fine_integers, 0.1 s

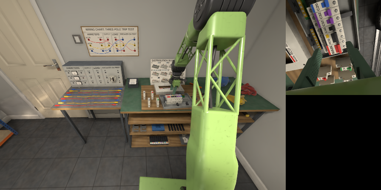R 784 -23 141, 0 0 -100, -99 -14 0, 55. Base. Head 3 38. Camera 26 199 694, 78 4 -62, 6 -100 0
78403,-2345,14104,-23650,20645,-51,5518,0,0,0,561,6707

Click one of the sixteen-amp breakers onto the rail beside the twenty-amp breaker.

77408,2906,14604,-23511,20800,-20,5518,-5,-20,-1,555,6708
